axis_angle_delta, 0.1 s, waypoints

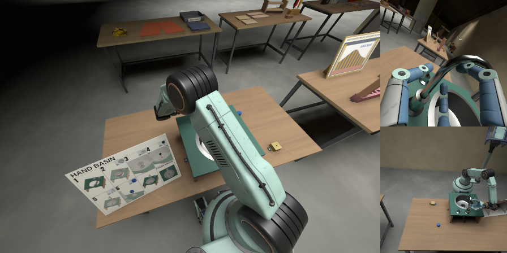R 479 -43 307, -1 -100 3, -100 1 9, 50, tips 0 -32 146, 29 20 145, -28 16 146. Base. Camera 41 190 784, 54 -16 -83, -28 -96 0

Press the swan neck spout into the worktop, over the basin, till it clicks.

position: -0.2 1.1 0.0; rotation: -0.27 0.94 0.19 0.1; gripper: 5.4; thumb: 0.0 0.0 0.0; index: 0.8 -0.3 0.1; middle: 0.0 0.0 0.0
base: 0.0 0.0 0.0
